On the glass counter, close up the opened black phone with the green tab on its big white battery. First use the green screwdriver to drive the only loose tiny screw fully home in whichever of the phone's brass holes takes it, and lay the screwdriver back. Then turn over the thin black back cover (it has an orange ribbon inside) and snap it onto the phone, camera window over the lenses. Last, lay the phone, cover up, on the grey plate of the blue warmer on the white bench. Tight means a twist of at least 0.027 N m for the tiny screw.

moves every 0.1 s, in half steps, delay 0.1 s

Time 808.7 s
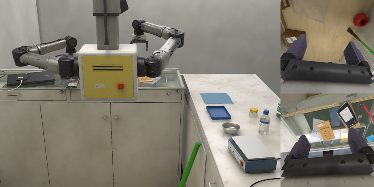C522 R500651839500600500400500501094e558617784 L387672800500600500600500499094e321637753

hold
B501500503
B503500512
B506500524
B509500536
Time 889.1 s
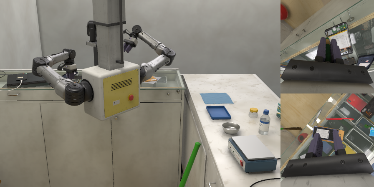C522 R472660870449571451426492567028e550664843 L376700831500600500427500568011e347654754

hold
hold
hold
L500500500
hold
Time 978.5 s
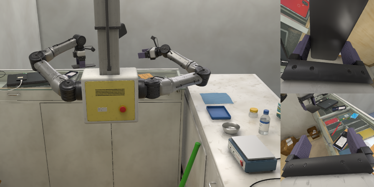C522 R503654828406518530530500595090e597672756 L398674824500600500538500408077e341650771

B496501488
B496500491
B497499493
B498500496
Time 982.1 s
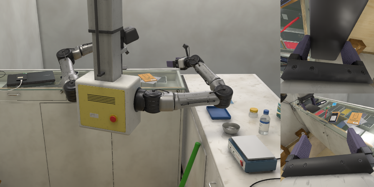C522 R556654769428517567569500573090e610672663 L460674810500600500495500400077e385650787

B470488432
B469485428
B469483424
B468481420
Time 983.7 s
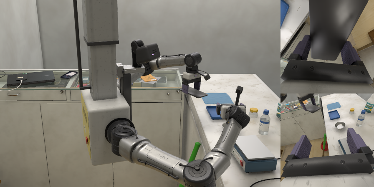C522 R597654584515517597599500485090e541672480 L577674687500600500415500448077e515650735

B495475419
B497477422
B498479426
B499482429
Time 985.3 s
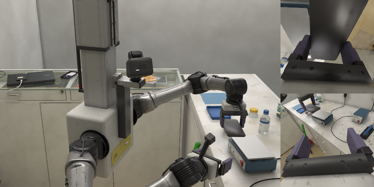C522 R562654492566518573574500433090e458672435 L602674589500600500400500503077e576650664

hold
hold
hold
hold
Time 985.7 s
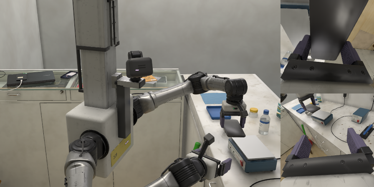C522 R562654492566518573574500433090e457672435 L602674588500600500400500503077e577650663

hold
hold
L512508509500498500500
L526520519
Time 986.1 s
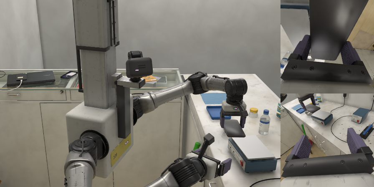C522 R562654492566518573574500433090e457672435 L602674588500600500400500503077e577650663

L544536535500494500500
L561548550500492500500
L573556559500490500500
L577558560500490500500
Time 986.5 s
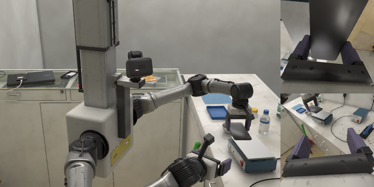C522 R562654492566518573574500433090e457672435 L612683596499600500400499499077e577654667

L579560561501490498500e497526520
L577562560501490498500e498524514
L568560554499490498500e502524507
L554560544500492500500
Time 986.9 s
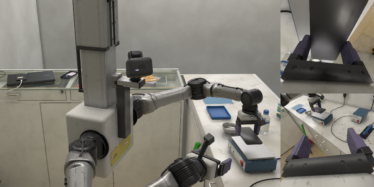C522 R562654492566518573574500433090e457672435 L630697610500600500400500491077e576662671

L534554526
L518550511
L506540502
L502530501
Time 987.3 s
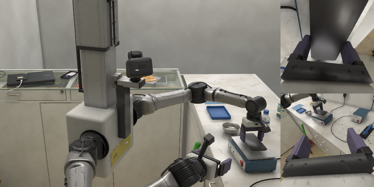C522 R562654492566518573574500433090e457672435 L634707613499600501401499489077e577666671

L500520500
L500512500
L500506500
L500506500
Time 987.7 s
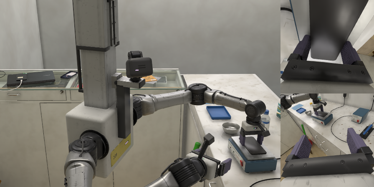C522 R562654492566518573574500433090e457672435 L634711613500600500401500489077e577668671

hold
hold
hold
L500504500
L500502500500498500515
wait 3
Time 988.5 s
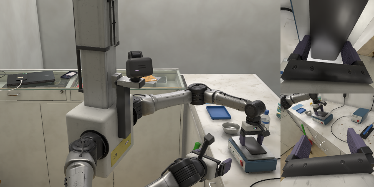C522 R562654492566518573574500433090e457672435 L634711613500600500401500489081e577668671

hold
hold
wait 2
L500488500
L500474500
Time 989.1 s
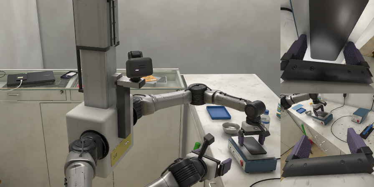C522 R562654492566518573574500433090e457672435 L634711613500600500401500488092e577668671

L500454500
L498438501
L491426504e495464503
L481422507e491462510
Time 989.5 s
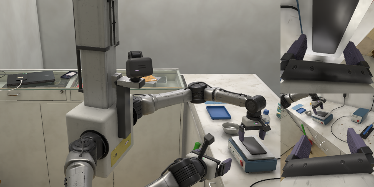C522 R562654492566518573574500433090e457672435 L634701614500600500401500488092e576663671

L468420512e487462519
L458420518
L454422518
L456430517
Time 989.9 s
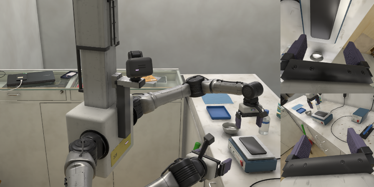C522 R562654492566517573574500433090e457672435 L628686616500600500401500488092e574657675

L465444513
L477464510
L488482505
hold
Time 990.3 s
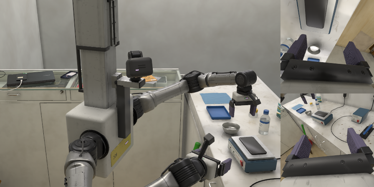C522 R562654492566518573574500433090e457672435 L621674619500600500401500488092e571653679

hold
hold
hold
hold
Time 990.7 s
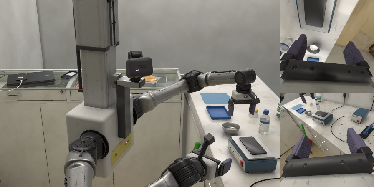C522 R562654492566518573574500433090e457672435 L620673619500600500401500488092e571653679

hold
hold
hold
hold
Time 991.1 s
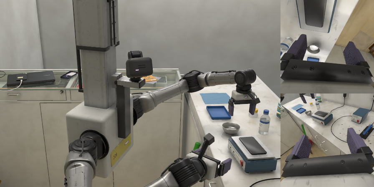C522 R562654492566518573574500433090e457672435 L620673619500600500401500488092e571653679

done
